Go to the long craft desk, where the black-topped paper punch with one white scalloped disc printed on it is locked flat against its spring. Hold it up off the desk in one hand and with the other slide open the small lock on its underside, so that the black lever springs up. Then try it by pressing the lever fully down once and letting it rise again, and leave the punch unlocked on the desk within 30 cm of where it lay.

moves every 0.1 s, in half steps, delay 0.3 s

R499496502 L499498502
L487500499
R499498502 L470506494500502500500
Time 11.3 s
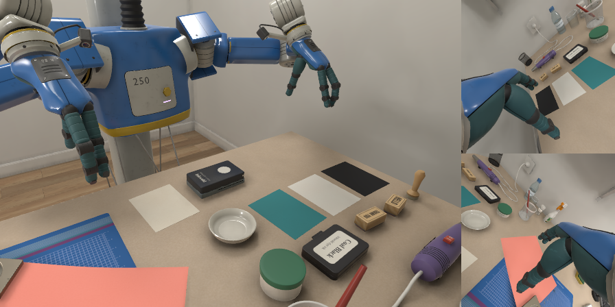C528 R447551344500600500568500426096t515488623i521606624m504606625e360548370 L549554431500600500432500574096t515512623i521394624m504394625e555540522

L447514486500504500500
L428520480500504500500
L414524477500506500500
L404528474500506500500
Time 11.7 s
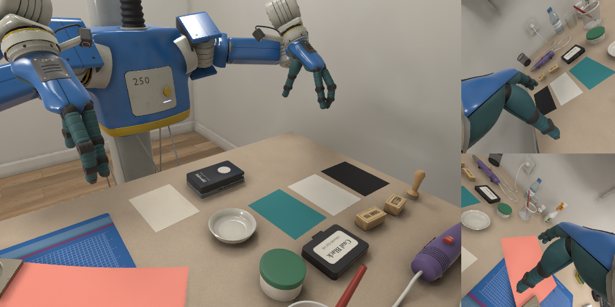C528 R447551344500600500568500426096t515488623i521606624m504606625e360548370 L543556429500600500433500575096t515512623i521394624m504394625e555541519

L399532472498506499500e494500437
L396536473500508500500e493490436
L400538475500508500500e489482434
L403542474499506502500e483490428
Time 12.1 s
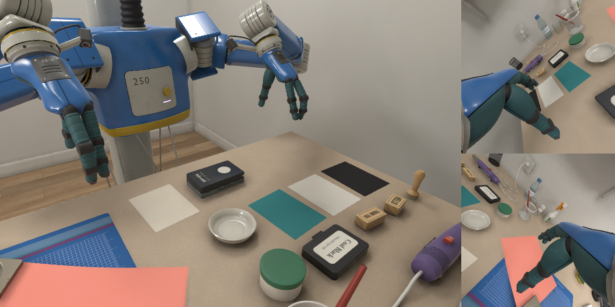C528 R447551344500600500568500426096t515488623i521606624m504606625e360548370 L524563424500600500436500577096t515512623i521394624m504394625e554543507

L410544477499506502500e479506428
L422546480499506502500
L439546485
L462544492500502500500
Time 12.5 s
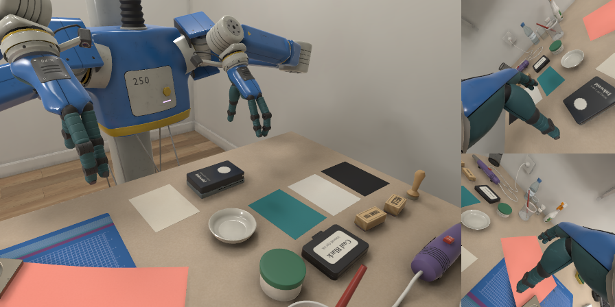C528 R447551344500600500568500426096t515488623i521606624m504606625e360548370 L504571418500600500440500580096t515512623i521394624m504394625e551542493

L481532498
L493514501
hold
hold
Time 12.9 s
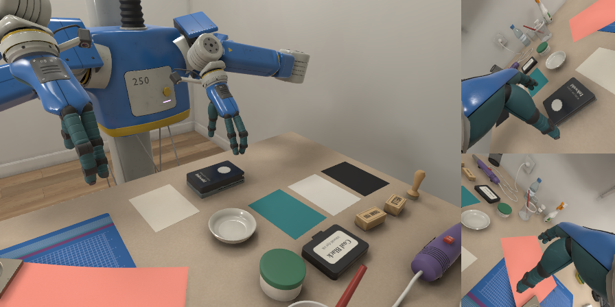C528 R447551344500600500568500426096t515488623i521606624m504606625e360548370 L495581416500600501442500581096t515512623i521394624m504394625e547547485

hold
hold
L501494503
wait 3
L494504489i500502501
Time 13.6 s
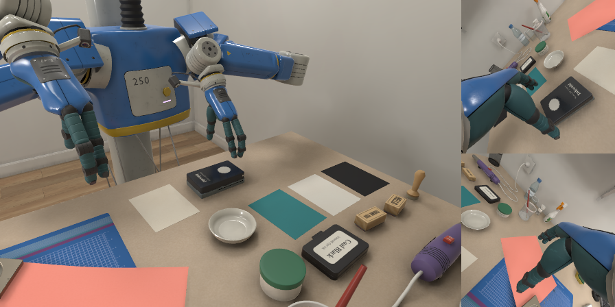C528 R447551344500600500568500426096t515488623i521606624m504606625e360548370 L495581415500600500442500581096t515512623i521394624m504394625e547547485

L488514477t500491503i500506502m500503501
L486532472t500496501i500504501m500504500
L488550477t500488503i500507502m500505500
L495560487498498499500t500501500i500499500m500502500
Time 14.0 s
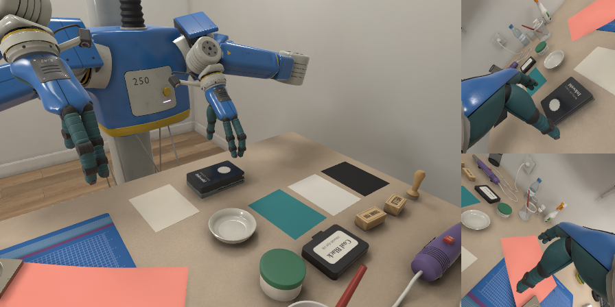C528 R447551344500600500568500426096t515488623i521606624m504606625e360548370 L495581415500600500442500581096t515512623i521395624m504394625e547547484

L497560497
L500552500e498524506
L499540502
L499528502
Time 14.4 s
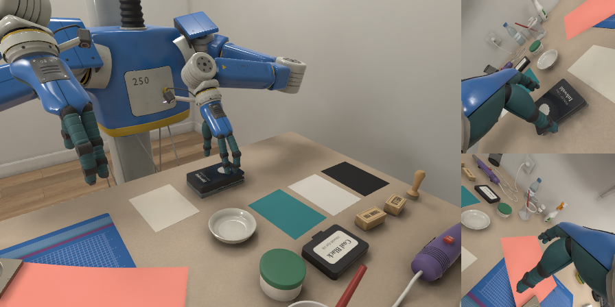C528 R447551344500600500568500426096t515488623i521606624m504606625e360548370 L492592409500600500441500581089t515504625i521402627m504398626e544555481

L499518502t500501500
hold
L501500503
hold
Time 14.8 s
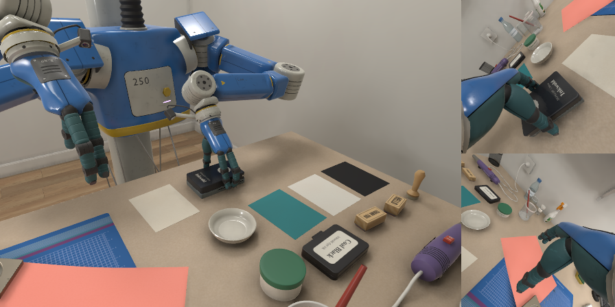C528 R447551344500600500568500426096t515488623i521606624m504606625e361548370 L492600409500600500441500581094t515507624i521399626m504398626e544557481

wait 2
R500494504500498500500t500511501i500489501m500488500 Lt500495500i500501499m500504499
R501492507499496497500
R503488508499494497500t500507501i500494500m500495500 Lm500504500
R503486508499494497500m500499500 Lt500496499i500494498m500506500
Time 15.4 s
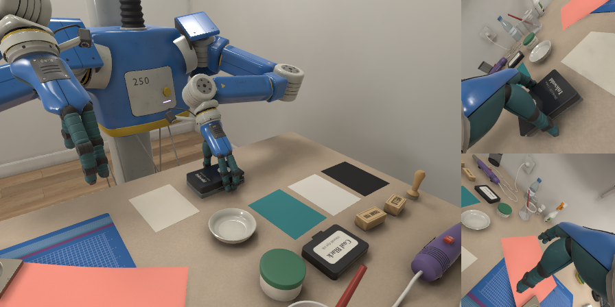C528 R447551344500600500568500426096t515488623i521605624m504606625e361548370 L492601409500600500441500581094t515508624i521400626m504398626e543558482

R503482508500492496500t500507501i500496501m500497500 Lt500495500
R504482510500490496500t500502500i500498500m500497500 Lt500494500m500505500
R505480513501488494500t500508501i500493501 Lt500499500m500505500
R507478514501488494500t500497500i500501500 Lm500505500
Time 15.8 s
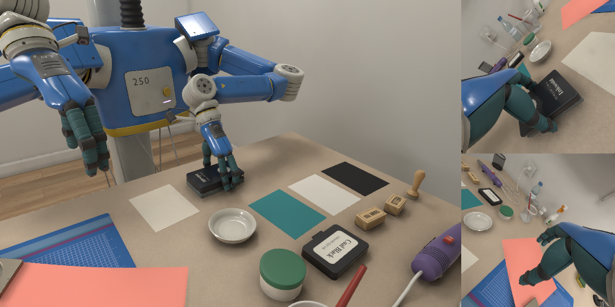C528 R447549345502600500570499429084t515498625i521596625m504597625e361548370 L492601409500600500441500581084t515502624i521403627m504404625e544558482

R507476514501486494500t500498500 Lt500498500m500500501
R507476514499486493500t500497499i500503499 Lt500483501i500505501m500504500
R507476514499484493500t500499499 Lt501469498i500514502m500509499
R507476514501484494500 Lt502459495i499521503m500514498
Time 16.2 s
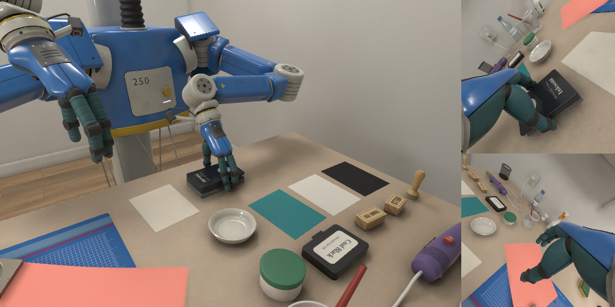C528 R448546347506600500575496435075t515503625i521591626m504594625e361548370 L492601409500600500441500581081t515500624i521400626m504409625e544558482

R508476512501486494500
R508476512499486493500 L499496502t502460494
R509476515499486493500 L499490502
R509476515501486494500 L499478502499500502500t503460494
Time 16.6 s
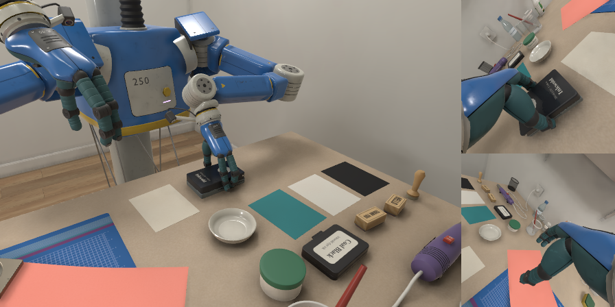C528 R450542349510599501582492443079t515500624i521594625m504594625e362549370 L492601409500600500441500581075t515497624i521405627m504410625e544558482

R509476515501484494500 L501460498498502504500
R509476515499484491500 L501446494495502507500
R509476515499486491500 L501430487492504514500
R509476515501486494500 L500418478489504521500
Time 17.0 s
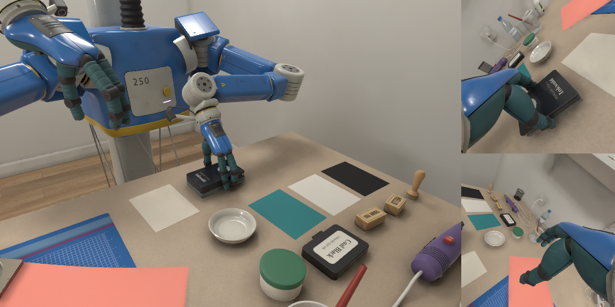C528 R452537351515599502587488452079t515500624i521594625m504594625e364549369 L492600409500600500441500581074t515497625i520406627m504410625e544557482

R509476515501486494500 L504416471488506528500e513478516
R509478515501484494500 L504420465486508533500e510486517
R509478515499484493500 L505428463483508534500e507500518
R511478515499486493500 L503436462483508534500e503510512
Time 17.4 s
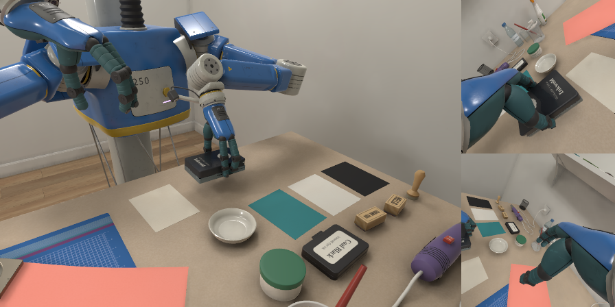C528 R454533353520598504591483461079t515500624i521594625m504594625e366549368 L492587406490599496443498582074t515497625i520406627m504410625e545553483

R511478515501486494500 L502442464484508532500e502512510
R512478514501486494500 L502446464483508534500
R513480514499484493500 L501448461483508534500
R513480516499486493500 L501450461483506534500
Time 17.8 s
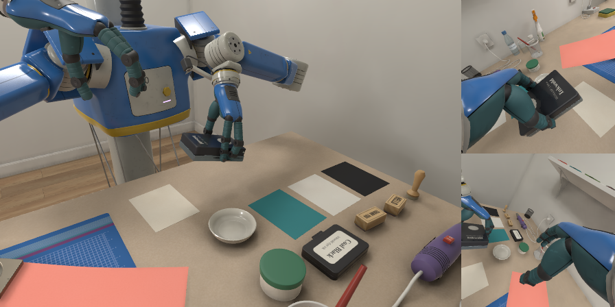C528 R457529356525597506594478473079t515500624i521594625m504594625e370550367 L492571396464592486450493586074t515497625i520406627m504410625e547553487

R515480515501486492500 L501452461483506534500
R515480515501486492500 L502454464483508534500
R517484516499484493500 L500458463485508535500
R517484516499486493500 L500460463485508535500
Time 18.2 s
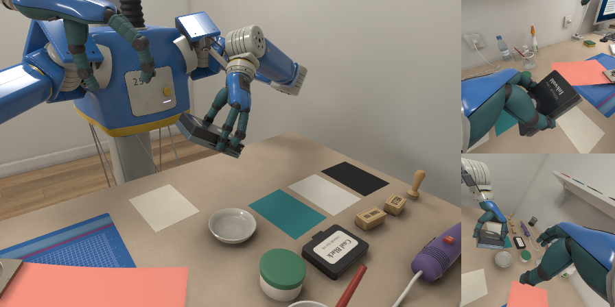C528 R459525359528595509595473482079t515500624i521594625m504594625e374550366 L491561388442579479456492590074t515497625i520406627m504410625e546557486

R520486515501488494500 L500462463484508532500
R521490513500488496500 L500462465485506530500
R521494511500490496500 L500466470486506529500
R521498511500492496500 L499472476487504525500
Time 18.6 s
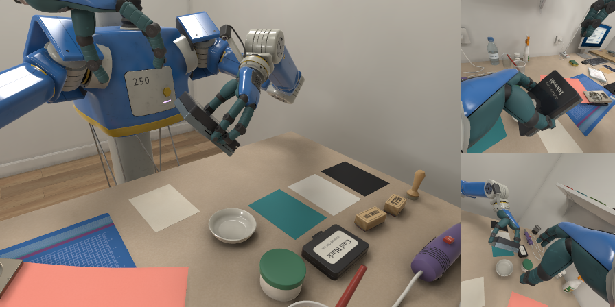C528 R463522361532594512595469491079t515500624i521594625m504594625e377550365 L490553380425562476463491593074t515497625i520406627m504410625e543562484

R519502510 L500478480492504518500t503460494i500516502
R516502509 L499482487495502513500
R508500506 L500488496495502507500
hold
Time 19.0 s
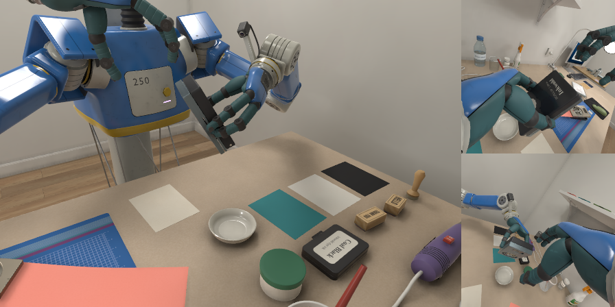C528 R468522363534593515594466499079t515500624i521594625m504594625e382551365 L490546372413542475469494595074t515497625i520406627m504410625e538567479

hold
hold
hold
R498494506
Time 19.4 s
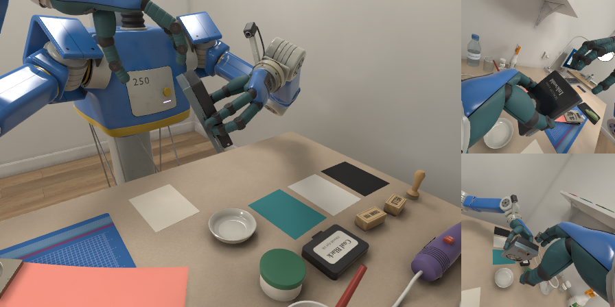C528 R469522363534593515594466499079t515500624i521594625m504594625e383552365 L490544371411537475471494596074t514497625i521406628m504410625e537568478

L498496506
R499494506
hold
hold
R511494509501502498500t500503500i500497500m500498500
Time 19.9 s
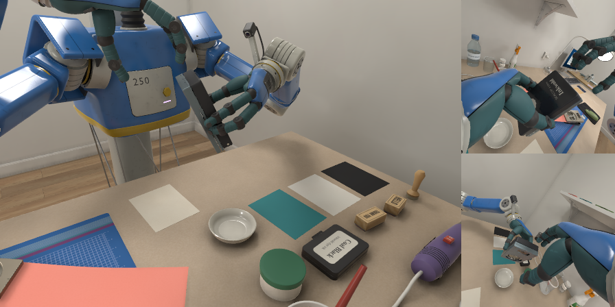C528 R469522364534593515594466499079t515500624i521594625m504594625e383551365 L490544371411537475471494596074t514497625i521406628m504410625e537568478

R524494515503506499500t500505500i500494500m500495500
R537498520503508499500t500505500i500494500
R543506523503510497500t500505500i500494500m500495500
R541520522502508496500t500505500i500494500m500495500
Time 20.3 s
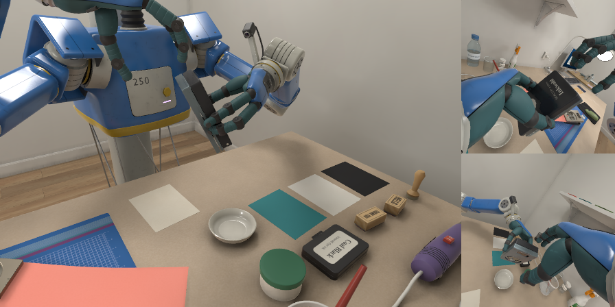C528 R471522364535592515594465497077t515501624i521592625m504593625e383551365 L490544371411537475471494596074t514497625i521406628m504410625e537568478

R534530517501506498500t500505500i500494500m500495500 Lt505460494m501514499
R527534514t500505500i500494500m500495500
R519530510t500504500i500495500m500495500
R511524509t500504500i500495500m500495500
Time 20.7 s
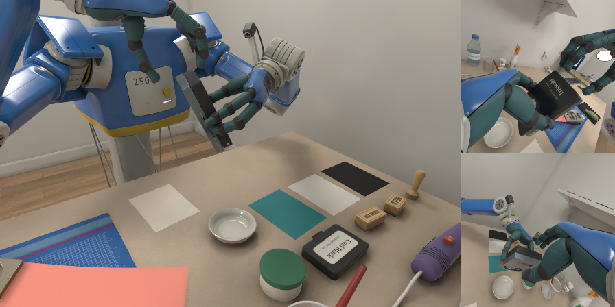C528 R480526368537592514593464491062t515508624i521583625m504586625e387553365 L490544371411537475471494596074t514497625i521406628m504410625e537568478

R506514507t500504500i500495500m500495500
R502506505t500504500i500495500m500495500
Rt500504500i500496500m500495500
Rt500504500i500496500m500495500
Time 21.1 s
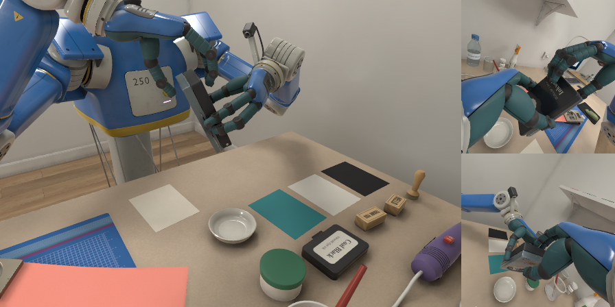C528 R483531369537592514593464490052t515512624i521578625m504580625e388556365 L490544371411537475471494596074t515497625i521406628m504410625e537568478

Rt500504500i500496500m500495500
Rt500504500i500496500m500499500
Rt500504500i500496500
Rt500504500i500496500 Li499515502
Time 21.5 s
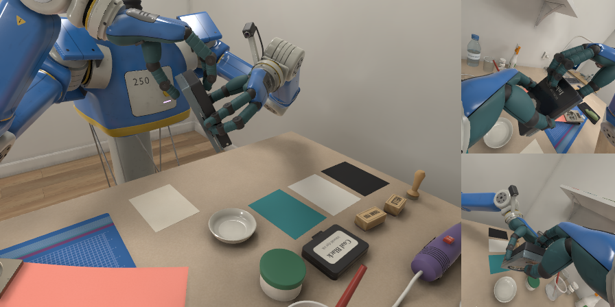C528 R483532369537592514593464490041t515518624i521572625m504574626e388557365 L490544371411537475471494596074t515497625i521406628m504410625e537568478

Rt500504500i500496500
Rt500505500i500498500
Rt500506499i500497499m500497499
Rt501519495i500488496m500492497
Rt503530489i499479493m500488496
Rt504534487i499477492m500487496
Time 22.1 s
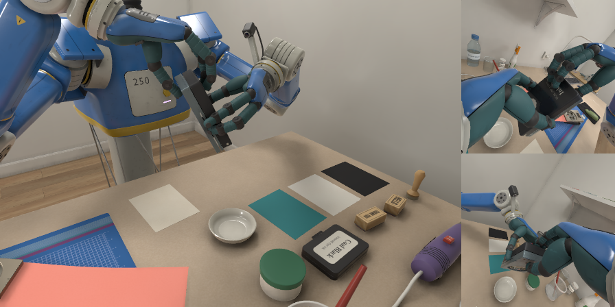C528 R483532369537592514593464490034t515522625i521568625m504575626e388557365 L490544371411537475471494596074t515497625i521406627m504410625e537568478

Rm500486496
R499496502496492498500i499477491
R500496500493484497500
R501496498491476496500t508532487
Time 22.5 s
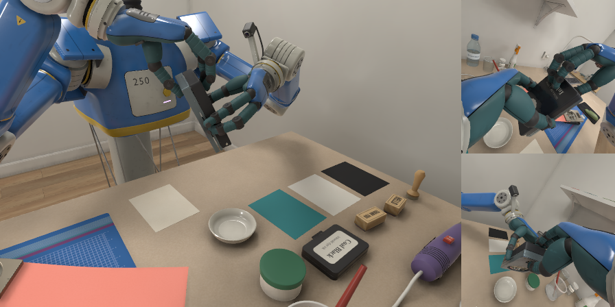C528 R483532369537592514593464491028t512526624i522566625m504573625e388557365 L489544371411537475471494596074t515497625i521406627m504410625e537568478

R501496498489472495500
R501496498487468495500
R501496498485466494500i498477491m500490497
R502496496484464496500
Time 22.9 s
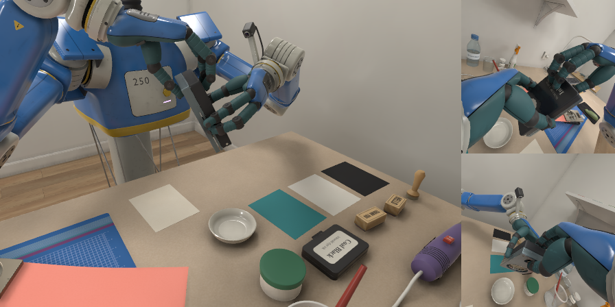C528 R483532369538591515592461507027t515526624i522566625m504570625e390558366 L490544371411537475471494596074t515497625i521406627m504410625e537568478

R502496496484464496500
R502496496485466494500t498531488i498475491m501494498
R501498498487470495500
R501496498488474497500t494531488i499474490
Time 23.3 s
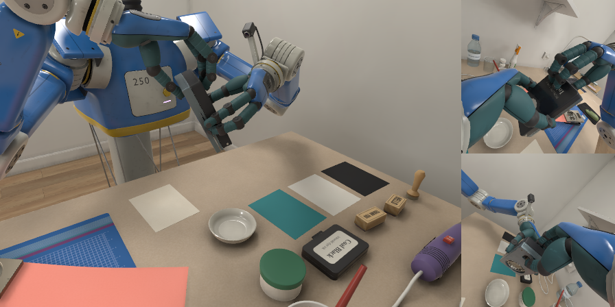C528 R484532367537592515585460534025t522527624i521567625m504567624e395558366 L490544371411537475470494595074t517497625i520405627m504410625e537568478

R501496498490478498500
R501498498494486499500t492529488i502472489 L499494506499502502500t500461494
R500498500
Rt490529488 Lt498461494
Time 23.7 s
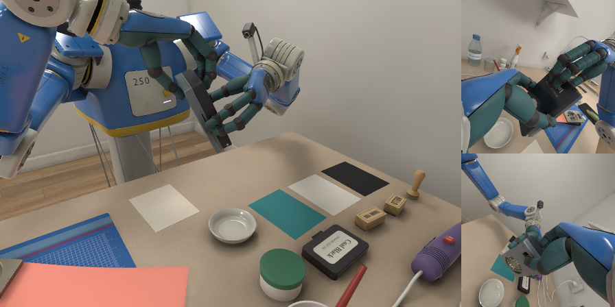C528 R484532367538591515575460552024t524529623i516568625m504566624e399557366 L490545371411537474470494595074t519496625i520404627m504410625e537568478

hold
Rt488529488 Lt497461494
R502496501t495515496i504484496m500498500
R507494503t501500500i500499500m500499500
R512492503t500498500i499502500m500502500 Lt497462494
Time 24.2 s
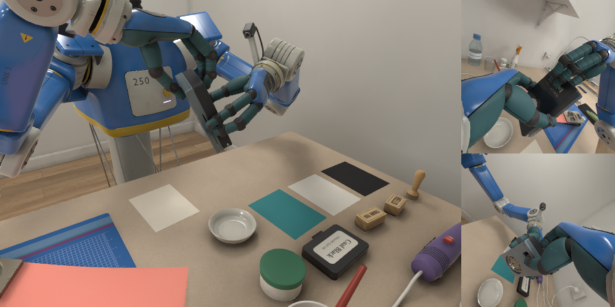C528 R484532367538591515574461554024t523529623i515568625m504566624e400557366 L490544371411537474470494595074t518496625i520404627m504409625e537568478

R511492505t499497500i498504500m500504500
R509492504t495492499i500509499m500511500
R507494505t491482500i501521499m501514501
R504494506500502500500t488482499i503516499m501514501 L494496504
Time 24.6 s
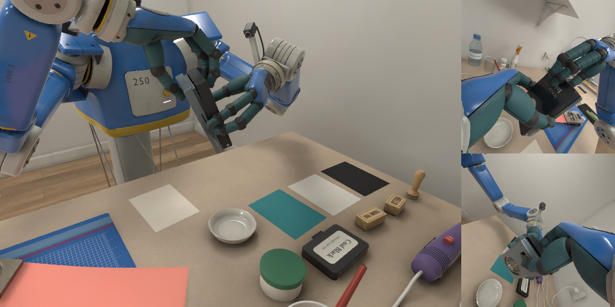C528 R485531367537592515574461554033t526522624i516572626m504569624e401556365 L490544371411537474470494595074t515496625i520404627m504409626e538568478

R500494504502506501500t488487499i503509500m501510501
R498492504504510502500t490493498i503500500
R496492505506514502500t494498499i503498500 Lt505462494i500516502m500517498
R498492506504514502500t497501500
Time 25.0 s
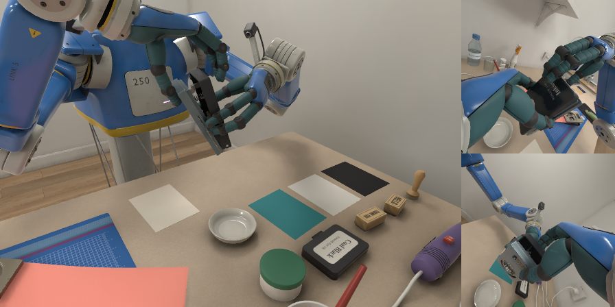C528 R487531367537592515575461554070t517502624i518590625m504584625e402555365 L490544371410536475471494595075t512496625i520404627m504408626e537568478

Rt500503501
Rt501505501
Rt502505501 Lt507460494m501514498
Rt503506501
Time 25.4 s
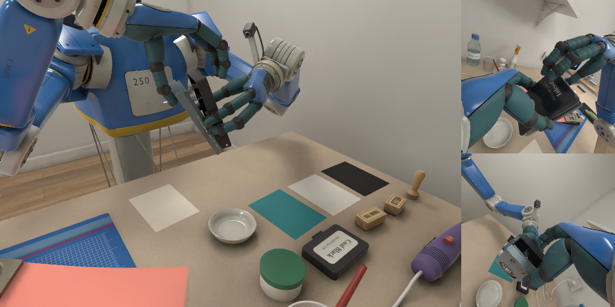C528 R486530367537592514580460546075t510498623i521588625m504588626e400556365 L490544371410537475471494595075t511497624i521405627m504409626e537568478

R497494503t503499501i500507501m500507500
R489480500t504486499i500518499m500519499
R478464495t503483498 L498496504501500498500
R464452487t502488498 L501500509502498494500
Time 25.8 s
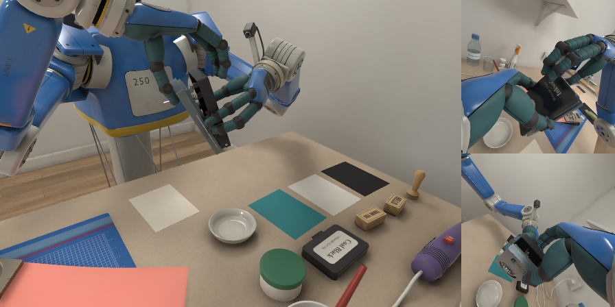C528 R486530367537592514580460546074t512501624i521590625m504589626e400556365 L490544371410536475471494595075t513497624i521405627m504410626e537568478

R453450478t501498500m500503500 L500504515504498491500
R444456468 L501512524505496487500t506459494i498515501m500513498
R442464462 L500516530508494482500
R438474456500500500500 L501524538512492477500
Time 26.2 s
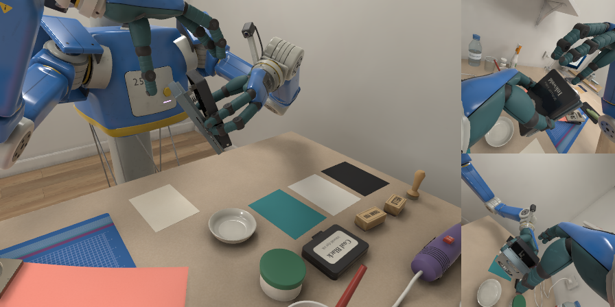C528 R479522363538592514580460546096t515486622i521606624m504606625e398550364 L490545372412540475470493595075t513497624i521405627m504410626e538568479

R439482454 L499530543514492471500
R445490455 L499536548516490468500
R454496461 L499538549516490468500
R465500470 L500542550516490468500
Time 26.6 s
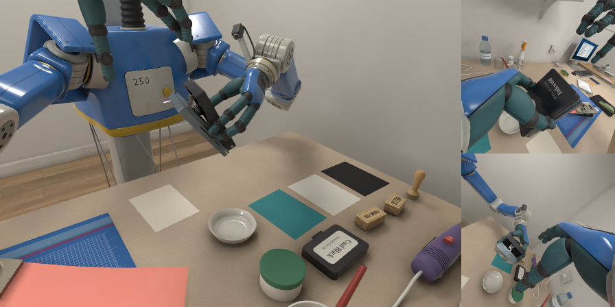C528 R467517354538591515579460546096t516488623i521606624m504606625e392546363 L490552379421555474464492593075t515498624i520405627m503410626e542564484

R474500478e480490500 L500544550517490466500
R485498489e485490500 L499546549519490467500
Re491494501 L497548549518492468500
L499554549516492468500
